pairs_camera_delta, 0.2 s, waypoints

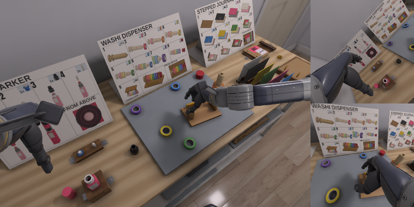R 129 1 709, -47 54 70, 3 -78 63, 38, tips 15 10 124, 15 83 126, 6 44 74, -10 41 66, -22 39 60. L -226 79 378, 4 63 78, 33 73 -60, 96, tips 15 12 123, 21 -106 124, 4 -106 125, -13 -107 122, -28 -104 102. Base. Camera 1507, -3 -63 -78

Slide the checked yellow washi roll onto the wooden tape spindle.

R: position x=-42 y=+43 z=-4 rotation rx=+0.0 ry=+0.0 rz=-0.1 grip=-1 thumb thumb_x=+0 thumb_y=-1 thumb_z=+0 index index_x=+0 index_y=+0 index_z=+0 middle middle_x=+0 middle_y=+0 middle_z=+0 ring ring_x=+0 ring_y=+0 ring_z=-1 little little_x=+0 little_y=+0 little_z=+0 | L: position x=+0 y=+0 z=+0 rotation rx=+0.0 ry=+0.1 rz=+0.0 | base forward=+0 left=+0 turn_left=+0.0
